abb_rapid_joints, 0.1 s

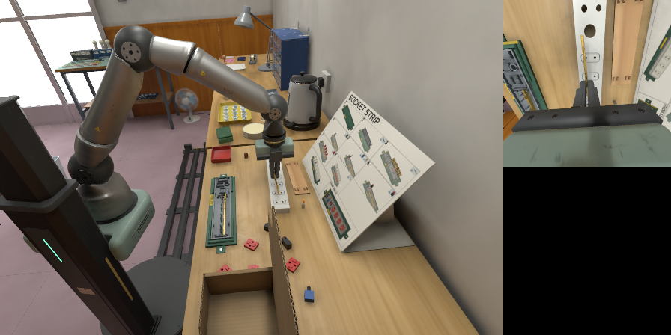R joints 73 31 -7 93 4 56 -93, 154 -536 69, 0 0 -100, 21 -98 0, 3. Torso joints 367. Base. Camera -508 -584 575, 80 15 -58, 14 -99 -6
MoveAbsJ [72.9,31.2,-6.9,93.2,4.2,55.8,-93.3], vmax, fine, tool0;
g_MoveTo 2.7;
Set_torso [367.0];
Set_base [0.0,0.0,0.0];

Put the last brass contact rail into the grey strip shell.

MoveAbsJ [75.0,25.4,-7.5,102.8,3.8,52.2,-96.3], vmax, fine, tool0;
g_MoveTo 0.4;
Set_base [0.1,0.0,0.0];
